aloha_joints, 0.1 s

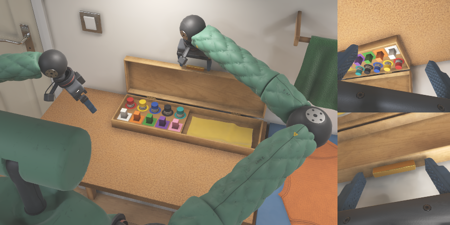R joints 97 36 -85 94 -101 88 -123, 895 -133 1042, 34 0 -94, 0 100 0, 96. L joints 101 62 -89 133 88 -76 37, 622 203 1005, 31 -22 -93, 57 82 0, 110. Torso joints 551. Base. Camera -289 -382 1882, 71 21 -67, 29 -96 0
[1.766, 1.086, -1.553, 2.315, 1.529, -1.334, 0.646, 1.00, 1.696, 0.637, -1.478, 1.642, -1.759, 1.537, -2.139, 0.87, 0.551, 0.000, 0.000, 0.000]

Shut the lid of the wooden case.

[1.765, 1.086, -1.554, 2.315, 1.528, -1.333, 0.647, 1.00, 1.695, 0.635, -1.479, 1.638, -1.760, 1.536, -2.141, 0.84, 0.551, 0.000, 0.000, 0.000]
